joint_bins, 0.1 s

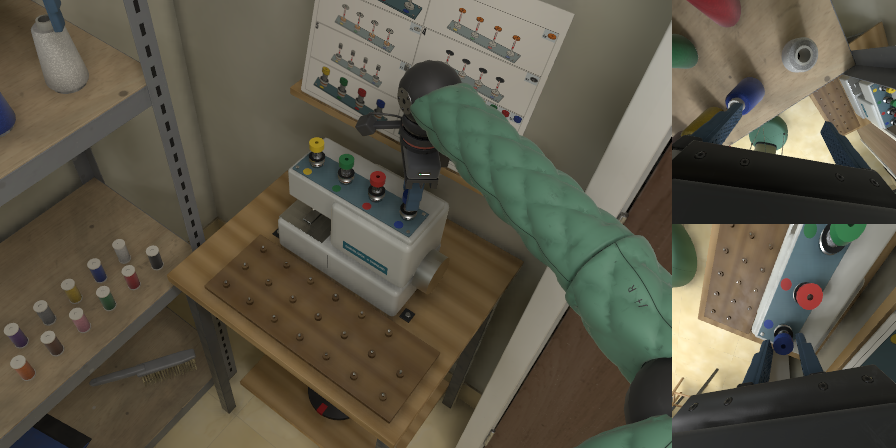R joints 109 62 -111 86 99 -86 -65, 831 -557 973, 1 1 -100, 100 -5 0, 33. L joints 120 14 -104 65 -62 97 -132, 902 -9 1260, 0 0 -100, 0 -100 0, 110. Torso joints 585. Camera 178 -373 1715, 63 -6 -78, -7 -100 2

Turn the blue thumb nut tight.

128 127 127 127 128 127 85 77 128 128 128 128 128 128 128 255 128
